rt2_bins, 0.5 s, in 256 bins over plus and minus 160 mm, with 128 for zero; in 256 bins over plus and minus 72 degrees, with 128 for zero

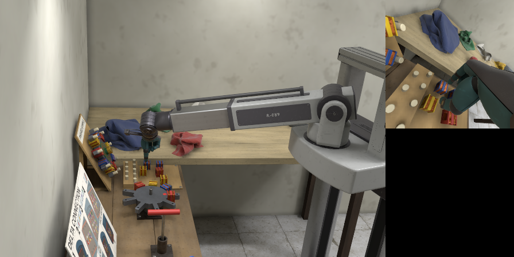R 541 -504 73, -1 1 -100, -40 -92 -1, 18, tips 15 22 122, 15 73 123, 6 36 87, -9 31 78, -18 32 70. Base. Camera 1131 1182 986, -39 -83 -40, -91 40 7

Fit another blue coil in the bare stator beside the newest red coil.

0 121 114 117 127 128 138 205 128 128 128 128 128 128 128 128 128 128 128 128 128 128 128 128 128 128
